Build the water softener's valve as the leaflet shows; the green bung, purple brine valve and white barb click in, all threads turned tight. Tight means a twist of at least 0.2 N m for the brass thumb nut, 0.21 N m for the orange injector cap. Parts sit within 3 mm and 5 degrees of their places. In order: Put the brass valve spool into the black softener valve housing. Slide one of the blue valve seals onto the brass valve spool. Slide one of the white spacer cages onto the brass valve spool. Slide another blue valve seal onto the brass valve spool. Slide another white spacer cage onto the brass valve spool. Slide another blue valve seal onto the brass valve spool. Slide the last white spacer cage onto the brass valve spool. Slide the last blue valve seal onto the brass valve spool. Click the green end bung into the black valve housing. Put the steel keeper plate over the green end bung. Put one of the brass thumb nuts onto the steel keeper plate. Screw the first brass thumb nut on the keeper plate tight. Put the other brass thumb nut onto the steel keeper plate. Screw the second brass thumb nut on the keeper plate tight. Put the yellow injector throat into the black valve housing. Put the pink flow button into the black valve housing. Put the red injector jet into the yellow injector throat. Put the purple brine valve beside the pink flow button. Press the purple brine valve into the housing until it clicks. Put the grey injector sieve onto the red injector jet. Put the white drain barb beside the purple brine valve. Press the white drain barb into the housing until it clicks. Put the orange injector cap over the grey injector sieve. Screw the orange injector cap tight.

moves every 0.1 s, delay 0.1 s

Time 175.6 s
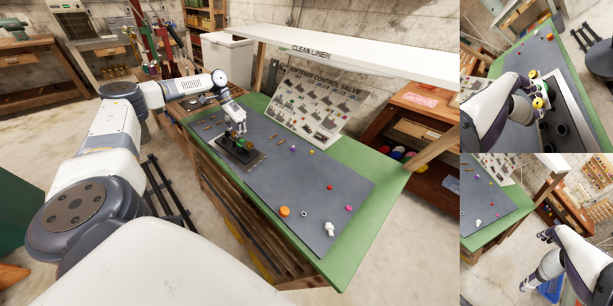C546 R607552226500600500560500580096t515488623i521606624m504606625r487607622l472604602e599540132 L507610382500600500419500558019t514472624i524438625m506438625r490458556l478459551e429555347 E537547

L500499500500448500500t501503500i499495500m500495500
L500499500500449499500
L500500500501452499500r500500501l500500501
L501500501501456499500i501499500r500500503
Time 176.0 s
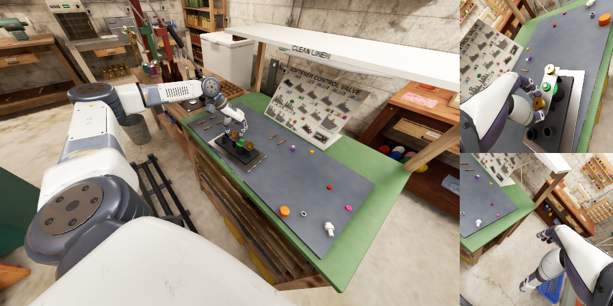C546 R607552226500600500560500580096t515488623i521606624m504606625r487607622l472604602e599540132 L507610383499600499400499495027t515475624i523433625m506433625r490458556l478459551e416553341 E537547

L501499501501457500500i501499500r500501503l501502505e489493492
L500499501500458500500r500502507l500501503
L500499500500458500500l501503504
L500500500500457500500t500499500r500500504l501502503
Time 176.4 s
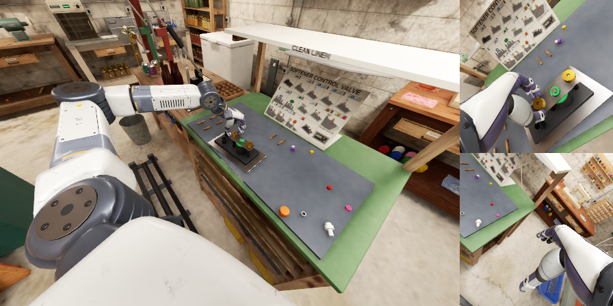C546 R607552226500600500560500580096t515488623i521606624m504606625r487607622l472604602e599540132 L507610383500600500419499441028t515475624i524432625m506432625r490459562l478460555e411551338 E537547

L500500501501453500500m500499500r500500502l501501503
L500500501501450500500r500500502
L500500501501447500500
L500500500500445501500l500499501
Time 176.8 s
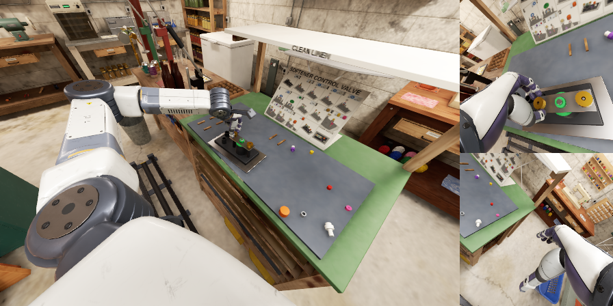C546 R607552226500600500560500580096t515488623i521606624m504606625r487607622l472604602e599540132 L507610383501600500470500405028t515474624i524432625m506432625r490460565l479462558e416551341 E537547

L500500500500443501500e548496521
Re501501501 L500500500500442501500
L499500500500443501500
L500500499499448501500
